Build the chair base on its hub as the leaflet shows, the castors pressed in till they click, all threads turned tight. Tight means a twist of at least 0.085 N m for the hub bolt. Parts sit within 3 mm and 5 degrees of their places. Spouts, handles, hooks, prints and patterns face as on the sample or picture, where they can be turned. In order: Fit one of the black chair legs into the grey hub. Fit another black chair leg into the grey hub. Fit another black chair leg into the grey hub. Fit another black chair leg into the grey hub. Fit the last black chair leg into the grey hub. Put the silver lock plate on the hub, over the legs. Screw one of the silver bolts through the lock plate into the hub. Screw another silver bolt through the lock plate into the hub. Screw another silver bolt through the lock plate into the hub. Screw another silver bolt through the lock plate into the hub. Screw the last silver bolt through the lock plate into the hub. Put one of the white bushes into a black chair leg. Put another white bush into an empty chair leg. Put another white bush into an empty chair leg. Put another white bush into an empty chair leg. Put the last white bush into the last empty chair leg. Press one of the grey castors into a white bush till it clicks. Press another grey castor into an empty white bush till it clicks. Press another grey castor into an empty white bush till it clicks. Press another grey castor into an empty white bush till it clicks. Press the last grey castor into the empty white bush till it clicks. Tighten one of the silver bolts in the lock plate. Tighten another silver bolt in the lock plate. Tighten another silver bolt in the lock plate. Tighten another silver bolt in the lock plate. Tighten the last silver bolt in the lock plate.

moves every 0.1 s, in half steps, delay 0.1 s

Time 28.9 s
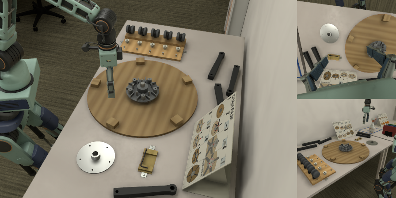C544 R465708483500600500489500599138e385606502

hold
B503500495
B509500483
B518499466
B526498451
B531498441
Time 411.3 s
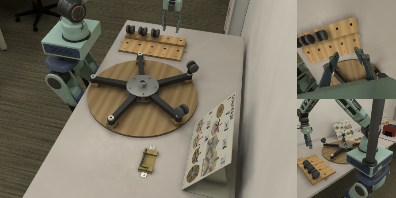C544 R536740642500600500596500474063e459628643

B463530500
B462531500
B464529500
B470524500
B478518500
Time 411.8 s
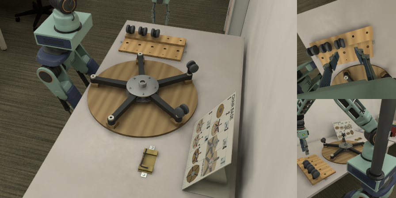C544 R521740663500600500596500474063e444628664

B487511500
hold
hold
hold
hold
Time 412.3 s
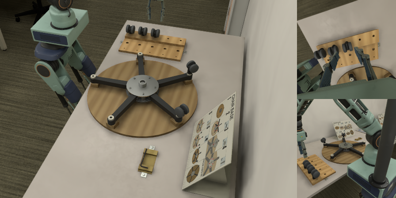C544 R516740670500600500596500474063e439628671

hold
hold
R502510501
R503522502
R503538502
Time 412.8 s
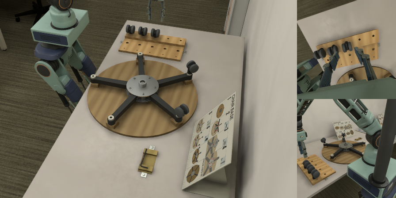C544 R517741670500600500596500474063e440628671

R502546501
R500540500
R500528500
R501514498501500498500
hold
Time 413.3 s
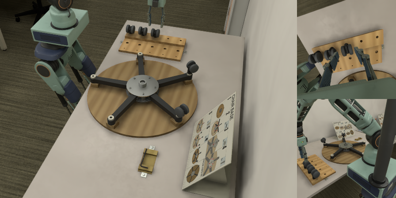C544 R517751670500600500596500474063e444632673

R500500500
hold
hold
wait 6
R501514498500500500494
R501530498
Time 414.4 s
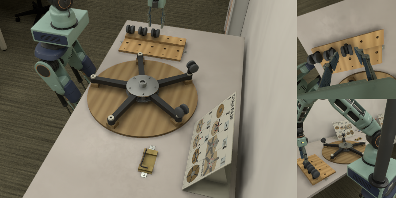C544 R517751670500600500596500474063e444632673

R500544500
R497546501
R498540499
R501528498
R500516500
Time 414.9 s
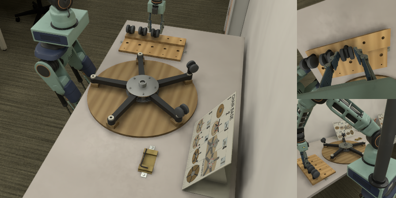C544 R517762670500600500596500474057e448637674

hold
hold
R500498500500500500473
hold
hold
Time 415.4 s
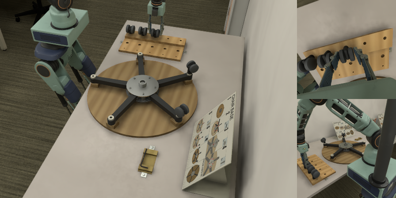C544 R517764670500600500596500474054e449638674

hold
hold
hold
hold
hold
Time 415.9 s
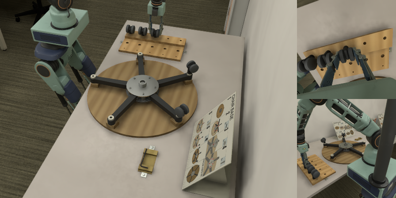C544 R517764670500600500596500474048e449638674

R500484500
R500466500
R500446500
R499434494
R491422473499502502500
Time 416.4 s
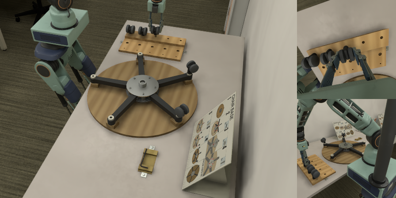C544 R517757670501600500596500474048e446635673

R484416450
R475430423500504500500
R469454403500506500500
R466476392499506502500
R466490389496506502500e492480464
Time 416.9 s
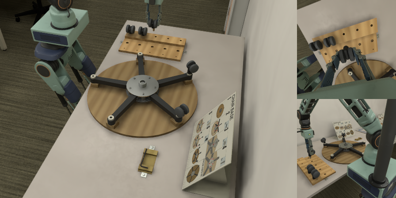C544 R512738653501600500596499471048e437622663

R464498388497506501500e493484465
R464500388499504502500
R464500388499504502500
R464498388497506501500
R464498388497506501500
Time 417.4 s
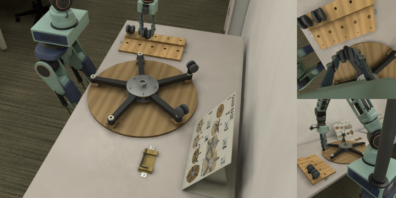C544 R502737623500600500594500466048e436617652

R464500388499506502500
R465500386499506502500
R464500388498506499500
R463498390498506499500
R464498388497506501500
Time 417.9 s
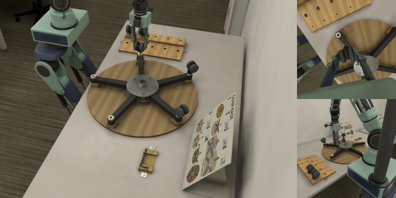C544 R492737592500600499592500461048e438616639

R466500389497506501500
R464500388497506501500
R464500388e523520448
R466500389499504502500
R464500391499506502500
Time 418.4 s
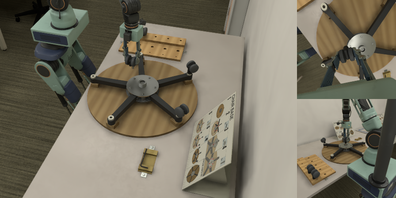C544 R482737561499600498590500456048e443620624

R464500388498506499500
R464500388498506499500
R466500389497506501500
R464498388497506501500
R464498388498506499500
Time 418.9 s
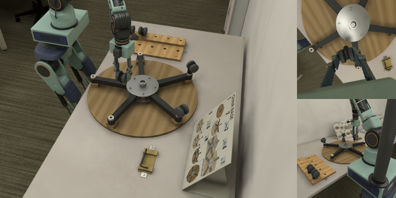C544 R473737530498600498587501451048e447628605

R464502388498506499500
R464504391497506501500
R466508396
R469514405496504500500
R478522430
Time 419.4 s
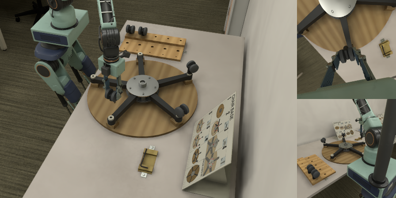C544 R463738500497600498585501447048e445641583

R488524459498502499500
R496516483
hold
hold
hold
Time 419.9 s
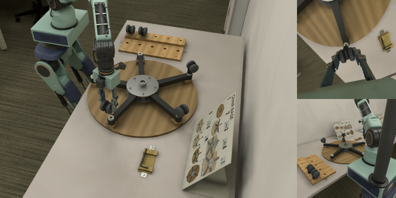C544 R460742489498600497584500446048e443649574

R500500500
hold
hold
R500510500
R498520499500502500500e507512500
R498524499
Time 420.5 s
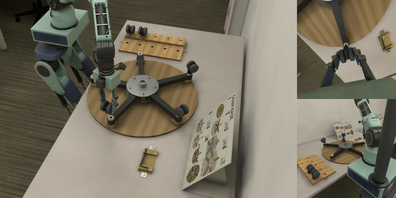C544 R460744489498600496584500445048e443649574

R500518500
R502516501
R500514500
R500508500
hold
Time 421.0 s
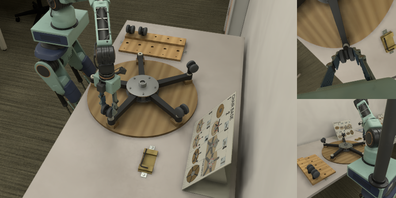C544 R460749489498600497583500445048e444652574

hold
R500508500
R500518500
R500524500
R500522500
R500520500
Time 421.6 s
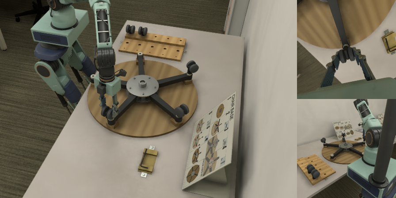C544 R460752489498600496583500445048e445653573

R500518500
R498524499
R498530499
hold
R498528499
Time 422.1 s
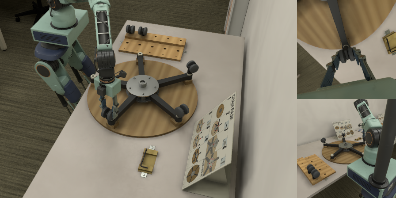C544 R460753489498600496583500445048e445654572

R498518499
R498506499
R498504499
hold
hold
R500500500
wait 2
